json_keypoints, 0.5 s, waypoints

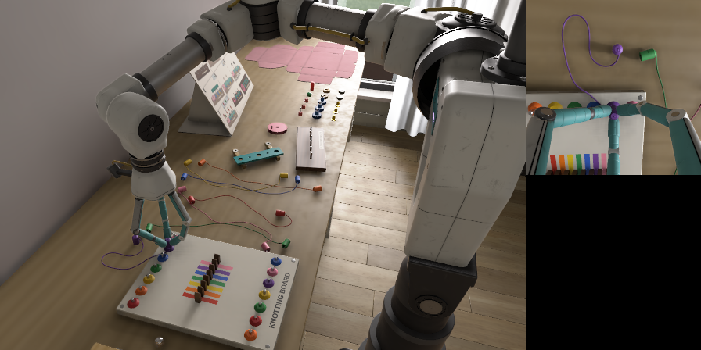R 511 20 40, -1 -4 -100, -43 -90 3, 7, tips 0 -9 197, 9 6 197, -9 6 197. Base. Camera 114 502 645, 28 -76 -59, -93 -36 1
{"arm": {"points": [511.3, 24.4, 159.7, 516.5, 32.4, 39.3, 504.7, 7.8, 40.2], "thumb": [0.0, -9.3, 196.8], "index": [8.6, 5.9, 197.5], "middle": [-8.7, 5.6, 197.3]}, "base": [0.0, 0.0, 0.000]}

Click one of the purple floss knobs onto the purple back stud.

{"arm": {"points": [511.3, 23.9, 164.8, 519.3, 38.1, 44.1, 501.5, 0.9, 45.6], "thumb": [0.0, -17.8, 199.7], "index": [15.3, 9.1, 199.9], "middle": [-14.1, 8.6, 199.7]}, "base": [0.2, -0.1, 0.000]}
